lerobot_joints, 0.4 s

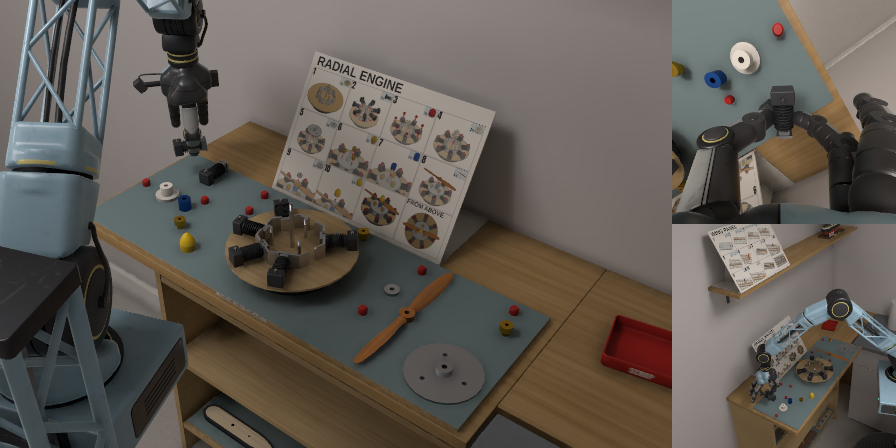R joints -14 41 -1 90 0 49 -17, 776 172 999, 0 0 -100, 87 50 0, 21, tips 0 -24 175, 30 96 176, 0 21 178, -30 95 176. Torso joints 561. Base. Camera -526 -553 1844, 77 24 -59, 31 -95 1
{"j1.pos": -14.2, "j2.pos": 41.1, "j3.pos": -0.9, "j4.pos": 90.2, "j5.pos": 0.5, "j6.pos": 48.6, "j7.pos": -16.8, "grip.pos": 14, "thumb_x.pos": 0.0, "thumb_y.pos": -23.5, "thumb_z.pos": 175.3, "index_x.pos": 30.3, "index_y.pos": 96.3, "index_z.pos": 175.7, "middle_x.pos": 0.0, "middle_y.pos": 20.9, "middle_z.pos": 177.6, "ring_x.pos": -30.3, "ring_y.pos": 94.9, "ring_z.pos": 175.8, "t1.pos": 560.5, "forward.pos": 0.0, "left.pos": 0.0, "turn_left.pos": 0.0}

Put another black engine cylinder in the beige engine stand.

{"j1.pos": -15.0, "j2.pos": 34.5, "j3.pos": -11.1, "j4.pos": 99.7, "j5.pos": 8.2, "j6.pos": 46.7, "j7.pos": 10.5, "grip.pos": 4, "thumb_x.pos": 0.0, "thumb_y.pos": -11.5, "thumb_z.pos": 171.1, "index_x.pos": 30.3, "index_y.pos": 95.8, "index_z.pos": 175.6, "middle_x.pos": 0.0, "middle_y.pos": 1.4, "middle_z.pos": 170.3, "ring_x.pos": -30.3, "ring_y.pos": 94.3, "ring_z.pos": 176.1, "t1.pos": 560.5, "forward.pos": -0.2, "left.pos": 0.0, "turn_left.pos": 0.0}
